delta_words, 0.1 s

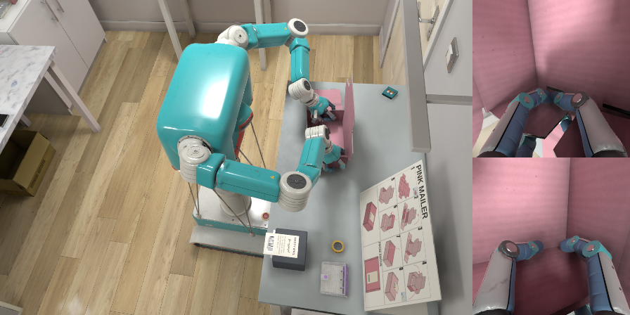R 228 1330 764, 40 92 -2, 58 -27 -77, 31, tips 0 -23 123, 24 0 123, 0 22 123, -26 0 123. L 238 1335 991, 63 77 -13, -66 44 -61, 1, tips 0 7 122, 7 0 123, 0 -8 122, -8 0 122. Base. Camera 2160, -11 85 52, 99 12 0

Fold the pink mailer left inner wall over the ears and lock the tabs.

R down 1 tipaway 0 close 9t500505500i501500500m500495500r499500501 L right 3 down 7 away 2 tipright 2 close 1t501482488i469500472m502528477r528500478 B500500500
